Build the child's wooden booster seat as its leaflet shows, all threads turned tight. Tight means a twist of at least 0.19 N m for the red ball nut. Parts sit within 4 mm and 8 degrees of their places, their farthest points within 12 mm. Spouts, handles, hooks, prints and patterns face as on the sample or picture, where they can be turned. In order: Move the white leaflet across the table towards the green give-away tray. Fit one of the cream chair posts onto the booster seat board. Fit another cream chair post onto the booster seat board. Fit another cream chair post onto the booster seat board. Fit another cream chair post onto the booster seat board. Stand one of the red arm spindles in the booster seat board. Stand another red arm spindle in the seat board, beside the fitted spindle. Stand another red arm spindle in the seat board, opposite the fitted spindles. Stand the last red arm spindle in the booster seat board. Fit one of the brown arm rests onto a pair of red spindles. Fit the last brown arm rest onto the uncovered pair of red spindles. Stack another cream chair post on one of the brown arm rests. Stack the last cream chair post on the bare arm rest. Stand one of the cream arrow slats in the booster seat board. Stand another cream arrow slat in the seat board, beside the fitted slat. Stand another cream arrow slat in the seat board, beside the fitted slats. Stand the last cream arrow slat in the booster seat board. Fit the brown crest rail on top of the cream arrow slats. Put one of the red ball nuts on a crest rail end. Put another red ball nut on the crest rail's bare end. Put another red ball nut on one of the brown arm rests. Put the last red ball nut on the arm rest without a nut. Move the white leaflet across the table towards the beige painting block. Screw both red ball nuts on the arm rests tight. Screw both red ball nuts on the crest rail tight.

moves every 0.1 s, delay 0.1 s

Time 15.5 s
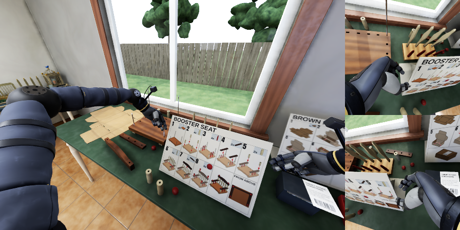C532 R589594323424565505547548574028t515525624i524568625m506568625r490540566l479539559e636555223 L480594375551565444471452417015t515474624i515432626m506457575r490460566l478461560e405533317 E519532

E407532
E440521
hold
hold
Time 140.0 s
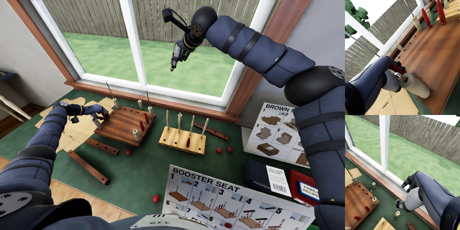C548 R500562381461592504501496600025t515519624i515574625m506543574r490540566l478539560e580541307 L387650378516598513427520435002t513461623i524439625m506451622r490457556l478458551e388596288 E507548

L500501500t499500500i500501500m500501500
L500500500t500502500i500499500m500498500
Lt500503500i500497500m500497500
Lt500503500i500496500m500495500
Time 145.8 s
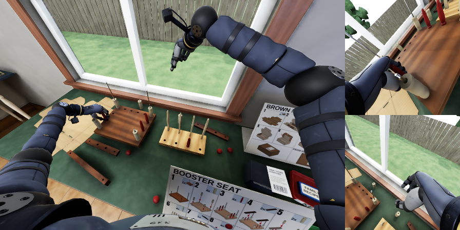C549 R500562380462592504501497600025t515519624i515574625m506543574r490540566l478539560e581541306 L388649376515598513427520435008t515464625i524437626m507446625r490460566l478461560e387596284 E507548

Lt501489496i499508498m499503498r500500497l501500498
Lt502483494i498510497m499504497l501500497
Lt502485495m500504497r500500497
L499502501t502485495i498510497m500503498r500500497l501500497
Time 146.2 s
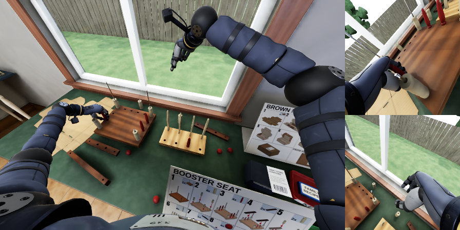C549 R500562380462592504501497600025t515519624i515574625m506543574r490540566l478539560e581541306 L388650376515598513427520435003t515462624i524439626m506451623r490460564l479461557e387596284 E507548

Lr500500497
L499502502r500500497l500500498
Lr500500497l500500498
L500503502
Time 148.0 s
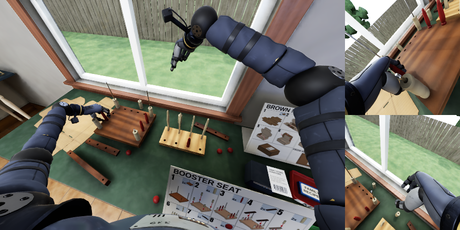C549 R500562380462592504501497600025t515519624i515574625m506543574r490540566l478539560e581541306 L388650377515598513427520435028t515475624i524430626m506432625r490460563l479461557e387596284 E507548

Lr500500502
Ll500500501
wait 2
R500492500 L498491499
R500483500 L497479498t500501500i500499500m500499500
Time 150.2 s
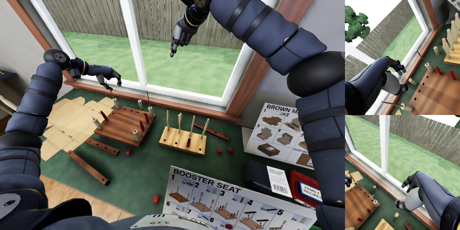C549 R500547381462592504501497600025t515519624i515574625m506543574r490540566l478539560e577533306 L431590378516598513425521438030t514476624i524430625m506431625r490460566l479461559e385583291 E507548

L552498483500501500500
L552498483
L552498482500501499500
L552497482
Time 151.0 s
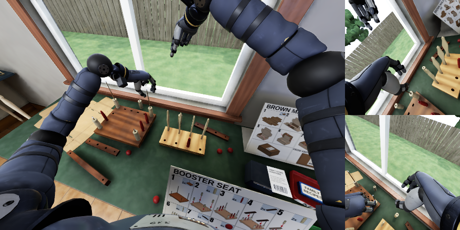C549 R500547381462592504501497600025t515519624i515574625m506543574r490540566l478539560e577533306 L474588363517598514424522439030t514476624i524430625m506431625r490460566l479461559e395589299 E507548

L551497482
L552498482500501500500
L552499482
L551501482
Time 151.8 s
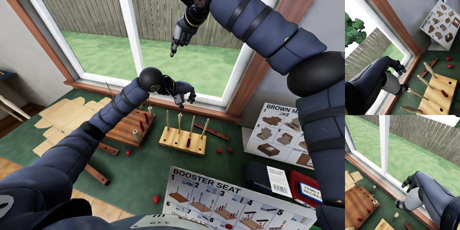C549 R500547381462592504501497600025t515519624i515574625m506543574r490540566l478539560e577533306 L517592346518598514422522441030t514476624i524430625m506431625r490460566l479461559e424594311 E507548

L511546478
L502549480500501499500
L496551481
L494551482500501500500
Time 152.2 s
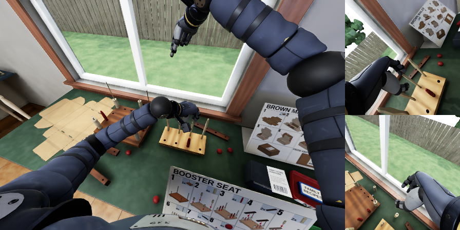C549 R500547381462592504501497600025t515519624i515574625m506543574r490540566l478539560e577533306 L522613336518597514422523442030t514476624i524430625m506431625r490460566l479461559e424606303 E507548

L495549484
L497545487
L499535493
L501524498
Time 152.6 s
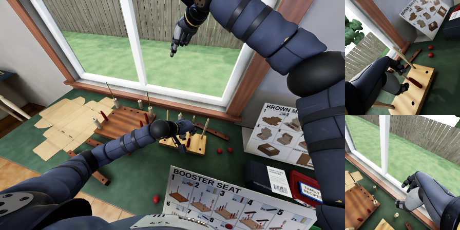C549 R500547381462592504501497600025t515519624i515574625m506543574r490540566l478539560e577533306 L520633330518597514421523443030t514476624i524430625m506431625r490460566l479461559e418615291 E507548

L501512500
hold
hold
L501508501
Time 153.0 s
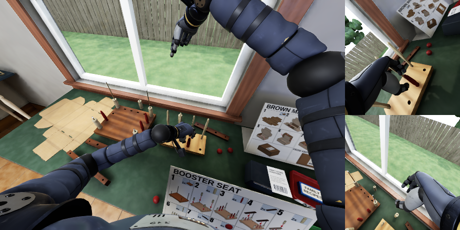C549 R500547381462592504501497600025t515519624i515574625m506543574r490540566l478539560e577533306 L520638330518597514421523443030t514476624i524430625m506431625r490460566l479461559e417617288 E507548

L503516502
L504522502500501500500
L505523502
L504520502
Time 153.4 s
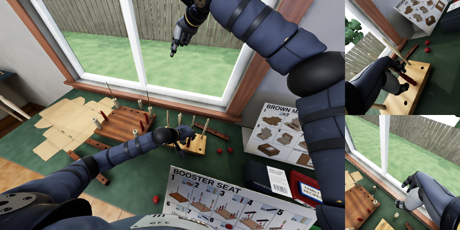C549 R500547381462592504501497600025t515519624i515574625m506543574r490540566l478539560e577533306 L522645331518597513421522443030t514476624i524430625m506431625r490460566l479461559e418618286 E507548

L503516501499500500500
L502509501
hold
hold
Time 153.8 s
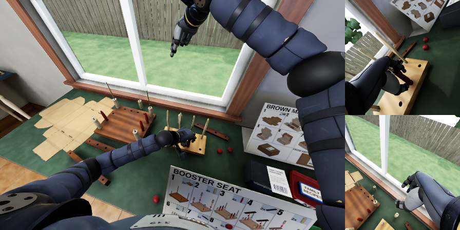C549 R500547381462592504501497600025t515519624i515574625m506543574r490540566l478539560e577533306 L523651331518598513421522443030t514476624i524430625m506431625r490460566l479461559e420619285 E507548

Lt501495500i500505500m500504500
Lm500505500
Lt500495500i500506500
Lt500496500i500506500m500505500
Lt500496500i500506500m500505500
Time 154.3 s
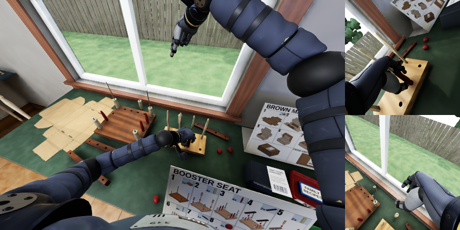C549 R500547381462592504501497600025t515519624i515574625m506543574r490540566l478539560e577533306 L523651331518598513421522443020t515471624i524436626m506436625r490460566l479461559e420619285 E507548

Lt500496500i500506500m500505500
Lt500496500i500506500m500505500
Lt499500500i500502500m500505500
Lt500498499i499502499m500501499
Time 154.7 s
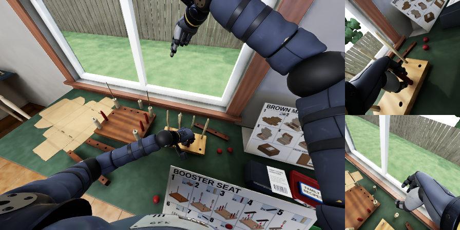C549 R500547381462592504501497600025t515519624i515574625m506543574r490540566l478539560e577533306 L523651331518598513421522443012t515468625i524441626m506440626r490460566l479461559e420619285 E507548

Lt501491497i499504498m500502498r500500499l500500499
Lt502485495i499507497m500504497r500500497l501500497
Lt502483494i498508497m500506497
Lt502484495m500507497r500500497l501499497
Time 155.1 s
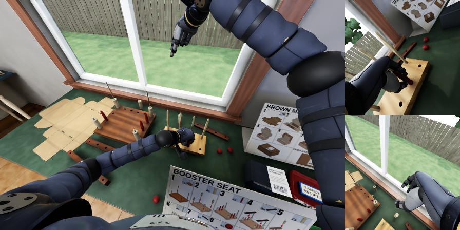C549 R500547381462592504501497600025t515519624i515574625m506543574r490540566l478539560e577533306 L523651331518598513421522443010t515467624i524443625m506441625r491460565l479461558e420619285 E507548

Lr500500497l501499497
hold
Lr499500497l500500498
Lr499500497l500500498
L500498500
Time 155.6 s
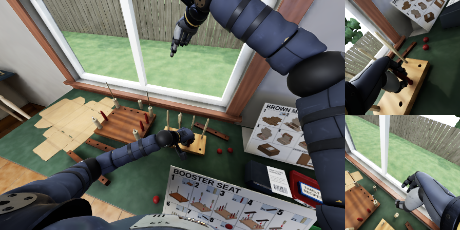C549 R500547381462592504501497600025t515519624i515574625m506543574r490540566l478539560e577533306 L523651331518598513421522443009t515466624i523443625m506442625r490460560l479460554e420619285 E507548

L500490500
L500480500r500499498l500499499
L499470500500499500500
L499462500500497500500e502492513
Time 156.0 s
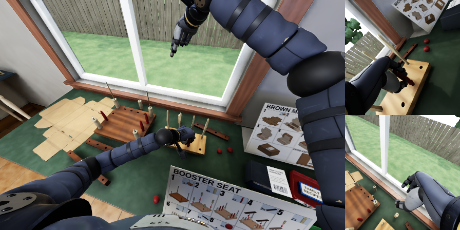C549 R500547381462592504501497600025t515519624i515574625m506543574r490540566l478539560e577533306 L523647331518598513421522443009t515466624i523443625m506442625r490460558l479460553e420619286 E507548

L500454500500494500500r500498499l500499499e507492515
L498450500500491500500e511492516
L487454505500489500500
L475461511500488500500
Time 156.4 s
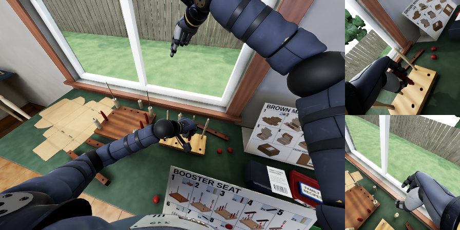C549 R500547381462592504501497600025t515519624i515574625m506543574r490540566l478539560e577533306 L521625332517597515428523435009t515466624i523443625m506442625r490458556l478458551e422614294 E507548

L463476517500489500500
L455490520500490501500
L452497521500491501500
L452498521500491500500
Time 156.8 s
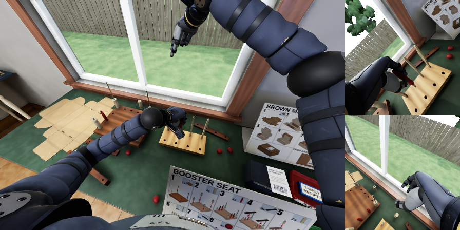C549 R500547381462592504501497600025t515519624i515574625m506543574r490540566l478539560e577533306 L507616339514597517438522425009t515466624i523443625m506442625r490458556l478458551e415611294 E507548

L453498522500490500500
L453498522500490500500
L452499522500491500500
L452499521500491501500
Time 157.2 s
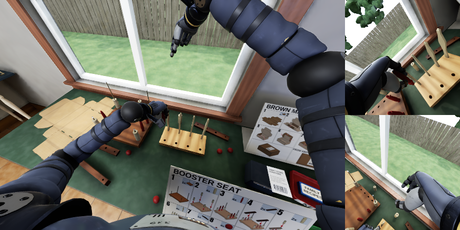C549 R500547381462592504501497600025t515519624i515574625m506543574r490540566l478539560e577533306 L483615350512597519451523416009t515466624i523443625m506442625r490458556l478458551e397605286 E507548

L453499521500491501500
L453498522500490500500
L452498522500490500500
L453498521500491501500
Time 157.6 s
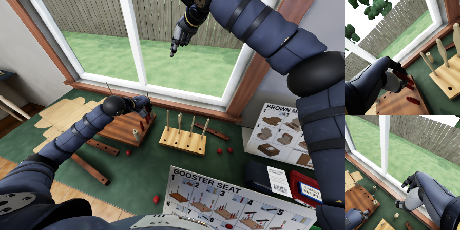C549 R500547381462592504501497600025t515519624i515574625m506543574r490540566l478539560e577533306 L462614360509598520464522409009t515466624i523443625m506442625r490458556l478458551e387599281 E507548

L453499521500491501500e482483491
L452498522500490500500
L452498522500490500500
L453498522500491500500
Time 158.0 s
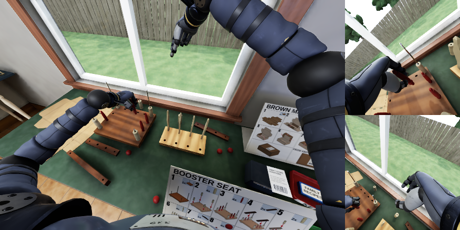C549 R500547381462592504501497600025t515519624i515574625m506543574r490540566l478539560e577533306 L443614368506598521475522406009t515466624i523443625m506442625r490458556l478458551e381593278 E507548

L453498522501491501500
L453498521501490501500
L453498521500490500500
L452498522500490500500
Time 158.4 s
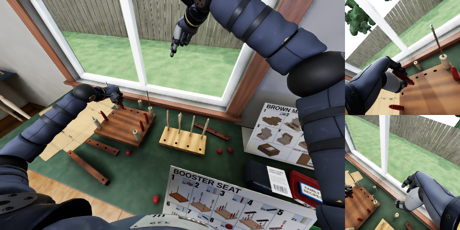C549 R500547381462592504501497600025t515519624i515574625m506543574r490540566l478539560e577533306 L422613378502598522489522403009t515466624i523443625m506442625r490458556l478458551e378589276 E507548

L453500522500490501500
L455505521500490501500
L466521516500489500500
L478537510501489500500
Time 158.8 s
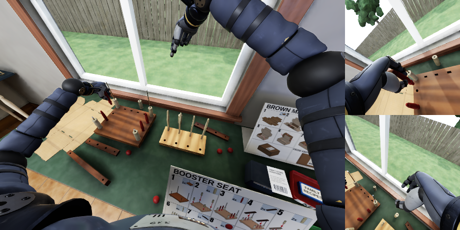C549 R500547381462592504501497600025t515519624i515574625m506543574r490540566l478539560e577533306 L399614389498598521506521403009t515466624i523443625m506442625r490458556l478458551e379589279 E507548

L490545505501490501500
L498545501500493501500
L501535500500496500500
L501522500
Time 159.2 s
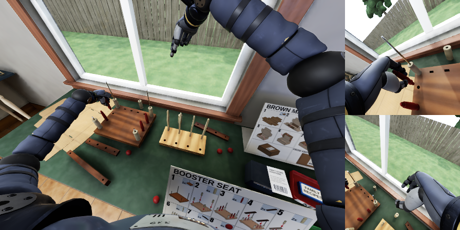C549 R500547380462592504501497600025t515519624i515574625m506543574r490540566l478539560e577533306 L395633391496598521518521404009t515466624i523443625m506442625r490458556l478458551e384596278 E507548

L501511499
hold
hold
hold
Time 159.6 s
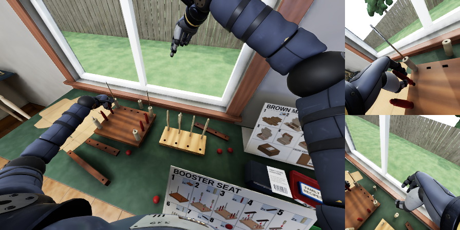C549 R500547381462592504501497600025t515519624i515574625m506543574r490540566l478539560e577533306 L395638391496598521519522404009t515466624i523443625m506442625r490458556l478458551e384598278 E507548

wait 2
L500499501499500500500
L500499501498500500500
L500500501
L500501501499500500500
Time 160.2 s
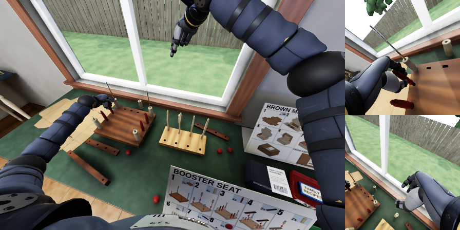C549 R500547381462592504501497600025t515519624i515574625m506543574r490540566l478539560e577533306 L395637391496598520519520404009t515466624i523443625m506442625r490458556l478458551e385597279 E507548

L500503500
L500504500
L500505500
L500505500
